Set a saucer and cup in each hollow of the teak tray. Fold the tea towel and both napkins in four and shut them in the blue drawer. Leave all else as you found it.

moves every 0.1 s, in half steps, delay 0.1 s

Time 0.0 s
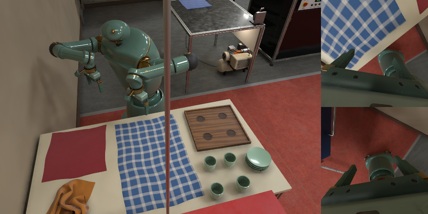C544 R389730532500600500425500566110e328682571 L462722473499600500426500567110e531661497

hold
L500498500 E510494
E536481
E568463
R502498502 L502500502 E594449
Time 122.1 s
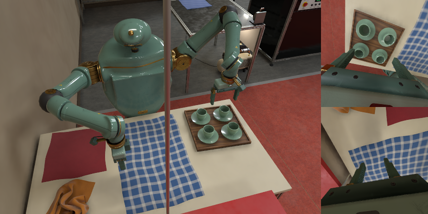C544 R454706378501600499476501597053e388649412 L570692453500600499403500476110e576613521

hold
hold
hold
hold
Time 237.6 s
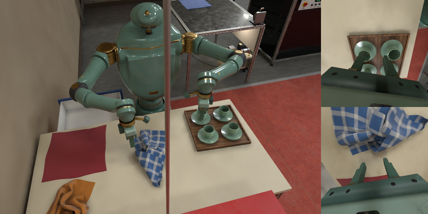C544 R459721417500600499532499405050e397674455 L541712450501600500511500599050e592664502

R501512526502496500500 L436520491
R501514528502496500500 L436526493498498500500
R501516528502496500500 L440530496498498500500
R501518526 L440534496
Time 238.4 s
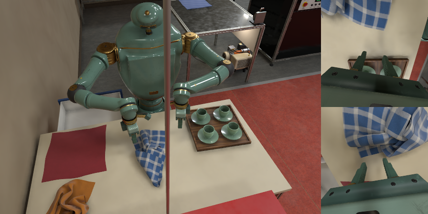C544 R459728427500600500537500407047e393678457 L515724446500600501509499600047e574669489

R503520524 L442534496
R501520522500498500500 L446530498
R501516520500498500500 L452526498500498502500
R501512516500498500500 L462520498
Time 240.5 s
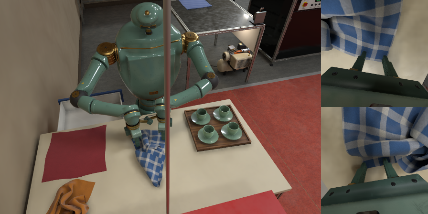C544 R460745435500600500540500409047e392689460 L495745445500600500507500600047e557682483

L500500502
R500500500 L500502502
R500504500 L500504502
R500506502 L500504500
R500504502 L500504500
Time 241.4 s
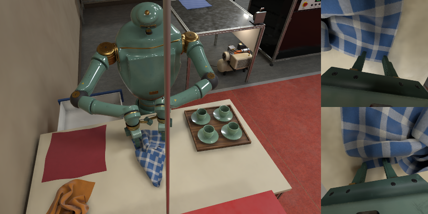C544 R460746434500600500540500408045e392690460 L495746445500600499507501600047e557683483

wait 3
R500506502500500500491 L500506502502500500490
L500506502502500500490
R500506500500500500503
hold
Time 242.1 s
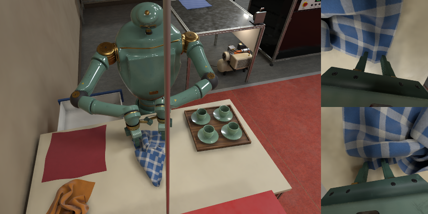C544 R460746435500600500540500408037e392690460 L495746445500600499507501600037e557683483

R500504502500500500490 L502504502500500500494
R498504502500500500490
L500506500
R500506500500500500503
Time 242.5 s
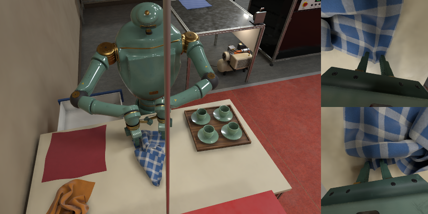C544 R460746435500600500540500409029e392690460 L495746445500600499507501600031e557683483

R500506500500500500495 L502506500502500498493
R500506500500500500490
L502504502500500500500
R498504500500500500503
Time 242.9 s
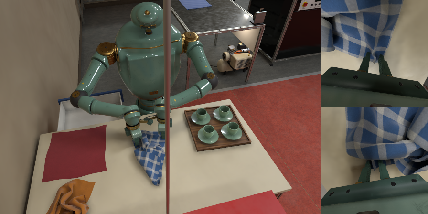C544 R460746435501600500540500409023e392690460 L495746445501600500507500600025e557683483

R498504500500500500495 L500506500500500500493
hold
R500506500
hold
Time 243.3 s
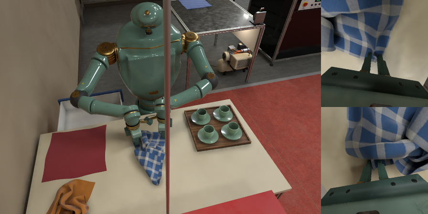C544 R460746435501600500540499409018e392690460 L495746445500600499507501600018e557683483

R500506500500500502492 L500506502502500500493
hold
hold
hold
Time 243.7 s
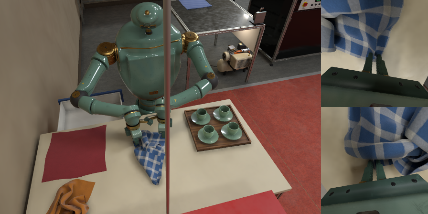C544 R460746435500600500540500409011e392690460 L495746445500600499507501600012e557683483

R500504502
hold
R498504500502500500503
hold
R500504500500500500500
R500504502500500500497
hold
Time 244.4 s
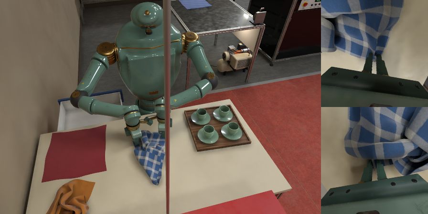C544 R460746434500600500540500409014e392689460 L495746445500600499507501600012e557683483

hold
R500504500500500500489 L500504502500500500488
hold
hold
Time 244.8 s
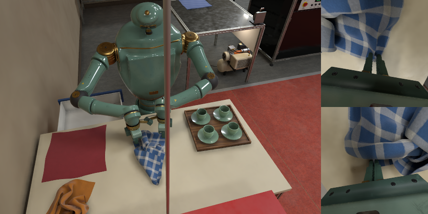C544 R460746435500600500540500409002e392690460 L495746445500600499507501600010e557683483

hold
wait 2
R496492500 L508492500500498500500
R492478498500502500500 L514478501500496500500
R490462498 L520462501500494500500
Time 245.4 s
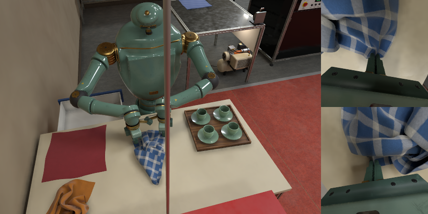C544 R460745434500600500540500409002e392689460 L495745445500600499507501600003e558683483

R488450498500504500500 L524450501502492500500
R488446498500504500500 L526446501502492500500
R488446498500504500500 L526446501500492500500
R488448498500504500500 L526446501500490500500
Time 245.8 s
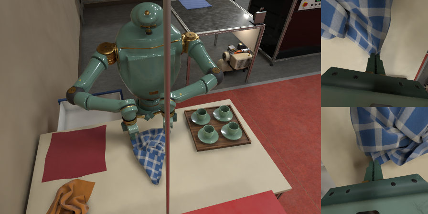C544 R457736434500600500538500408002e389683459 L500736445500600500501500600003e563676484

R486446497500506500500 L526444503502492500500
R488446498 L524446503500492500500
R488446498498504500500 L522446505498492500500
R488446500494504500500 L522444505496492498500
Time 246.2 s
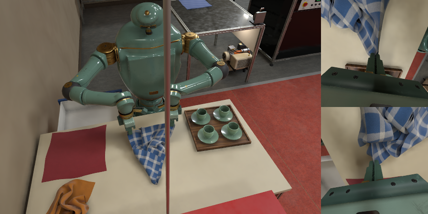C544 R454723433501600499535499406002e387676459 L506723446500600499494501600003e568668485

R488444500492504498500 L520444505492492498500
R490442500490504498500 L518444505490492498500
R490444500490506498500 L516444507490492498500
R490444500490506498500 L518442507488492498500
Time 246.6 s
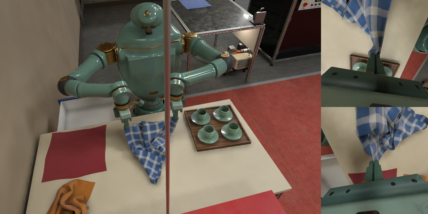C544 R452711432502600493532492405002e383669460 L511711447502600493488507599003e572659488

R488442502490504498500 L518442507488492498500
R488442502488504496500 L516442507490492498500
R490444502488504496500 L516442509490494500500
R490442500490506498500 L516442507488494500500
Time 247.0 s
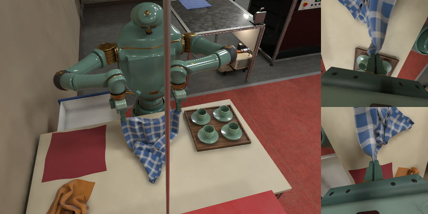C544 R450699432505599484528484405002e380662462 L514699448504599485483516597003e576650491

R492442502490504498500 L516442509488492498500
R492442504488504498500 L514442509490492498500
R490442506488504498500 L510442510488494498500
R492442508488504496500 L506442510486496497500
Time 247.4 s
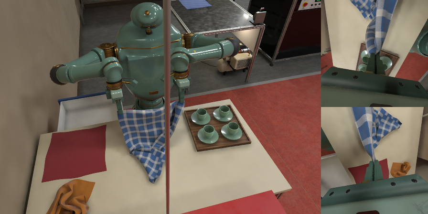C544 R448686432506597476525475406002e378655464 L518686449506597477478524595003e579642496

R494442510486502495500 L504442512486498497500
R496442512486500497500 L499440514486500495500e499466518
R495442514486500497500 L497440516486500495500e497466518
R495442516486500497500 L497442516486500495500e495466518
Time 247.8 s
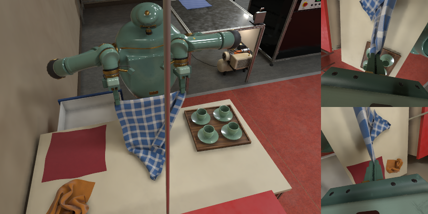C544 R446676434508594468523467408002e376649467 L518675451508594468478533592003e579634500

R497440516484500497500 L497442514486500497500
R497440516484500495500 L495442514486500497500
R497442516486500495500e496480512 L495442516486500495500
R495442514486500497500 L495440516484500495500
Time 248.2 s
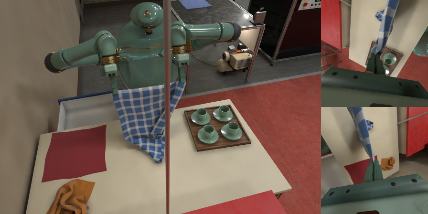C544 R446663437511590458522456413002e374643470 L518663454510590458478543588003e578627505

R497442514486500497500 L495440516484500497500
R497442516484500497500 L497442518486500497500
R495442520484500497500 L497442518486500495500
R493444522484500495500 L495442520484500495500
